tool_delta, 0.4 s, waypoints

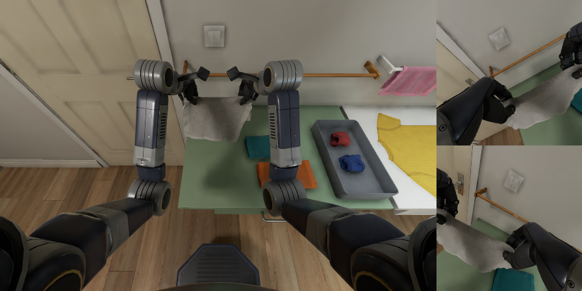R 84 426 488, -21 97 10, 0 -10 99, 2, tips 16 39 123, 21 57 125, 4 57 125, -12 50 120, -27 53 109. L -84 426 488, 21 97 10, -1 10 -99, 2, tips 15 -40 123, 21 -58 125, 4 -57 125, -13 -53 120, -27 -54 109. Base. Head 0 55. Camera 1559, 0 82 57, 100 0 0

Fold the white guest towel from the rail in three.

R500500500500500500498t502520491i499488495m500494498r500500500l500500500 L500500500500500500498t502480491i499512495m500506497r500500500l500500500 B500500500
